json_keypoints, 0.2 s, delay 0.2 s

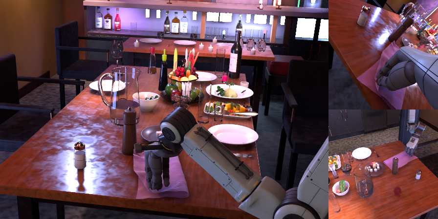R 616 75 28, 0 0 -100, 87 -49 0, 0, tips 20 50 149, 29 63 151, 6 56 148, -16 59 146. Camera -129 836 639, 65 -68 -34, -72 -70 4
{"arm": {"points": [616.0, 75.4, 147.9, 607.5, 80.0, 27.9, 624.9, 70.2, 27.9], "thumb": [19.7, 50.3, 148.9], "index": [29.1, 63.2, 150.8], "middle": [5.8, 55.8, 148.3], "ring": [-16.2, 58.8, 145.6]}}

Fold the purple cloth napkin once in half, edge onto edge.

{"arm": {"points": [620.2, 75.6, 147.2, 612.1, 80.5, 27.2, 629.3, 70.4, 27.2], "thumb": [21.7, 72.2, 140.3], "index": [26.7, 48.4, 144.7], "middle": [5.9, 52.8, 146.7], "ring": [-16.1, 59.5, 145.6]}}
